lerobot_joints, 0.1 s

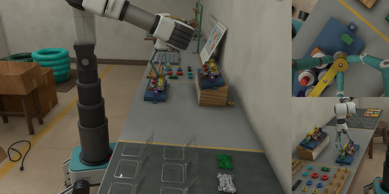R joints 68 15 -92 116 66 -93 111, 404 97 85, 0 1 -100, 99 -16 0, 30, tips 0 -22 199, 18 11 200, -18 10 199. Torso joints 396. Base. Camera 102 -1157 544, 15 89 -42, 99 -16 0
{"j1.pos": 67.6, "j2.pos": 14.9, "j3.pos": -92.2, "j4.pos": 116.2, "j5.pos": 65.6, "j6.pos": -92.6, "j7.pos": 110.6, "grip.pos": 17, "thumb_x.pos": 0.0, "thumb_y.pos": -22.2, "thumb_z.pos": 198.8, "index_x.pos": 18.4, "index_y.pos": 10.6, "index_z.pos": 199.6, "middle_x.pos": -17.9, "middle_y.pos": 10.2, "middle_z.pos": 199.1, "t1.pos": 396.4, "forward.pos": 0.0, "left.pos": 0.0, "turn_left.pos": 0.0}

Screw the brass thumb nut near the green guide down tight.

{"j1.pos": 72.1, "j2.pos": 14.7, "j3.pos": -96.4, "j4.pos": 116.1, "j5.pos": 68.4, "j6.pos": -88.5, "j7.pos": 75.2, "grip.pos": 17, "thumb_x.pos": 0.0, "thumb_y.pos": -22.0, "thumb_z.pos": 198.8, "index_x.pos": 18.8, "index_y.pos": 10.6, "index_z.pos": 198.6, "middle_x.pos": -17.2, "middle_y.pos": 10.0, "middle_z.pos": 199.0, "t1.pos": 396.5, "forward.pos": 0.1, "left.pos": 0.2, "turn_left.pos": 0.0}
